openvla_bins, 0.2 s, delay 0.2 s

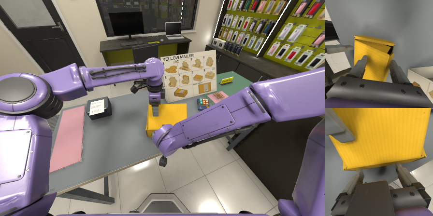R 15 128 526, -2 16 99, 100 -1 2, 94. L -33 4 556, 0 71 71, -2 -71 71, 65. Base. Head 0 46. Camera 531, 0 -70 -72

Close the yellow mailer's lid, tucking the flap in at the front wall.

128 128 128 128 128 128 254 128 130 132 111 128 129 149 128 128 128 128 128
